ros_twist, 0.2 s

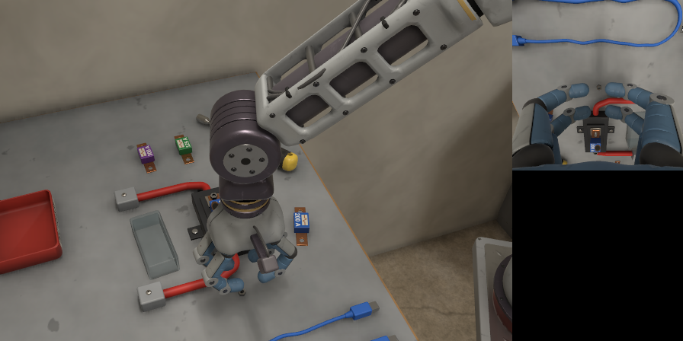R 759 125 60, 0 0 -100, 82 57 1, 20, tips 18 -18 131, 18 18 131, -18 18 131, -18 -18 131. Base. Camera 643 572 715, 16 -69 -70, -97 -23 0

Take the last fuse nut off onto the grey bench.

twist: {linear: {x: 0.044, y: -0.078, z: 0.042}, angular: {x: 0.00, y: 0.00, z: -1.68}}
gripper: {position: 0.021}
thumb: {thumb_x: 0.000, thumb_y: 0.000, thumb_z: 0.000}
index: {index_x: 0.000, index_y: 0.000, index_z: 0.000}
middle: {middle_x: 0.000, middle_y: 0.000, middle_z: 0.000}
ring: {ring_x: 0.000, ring_y: 0.000, ring_z: 0.000}
cmd_vel: {linear: {x: 0.000, y: 0.000}, angular: {z: 0.00}}
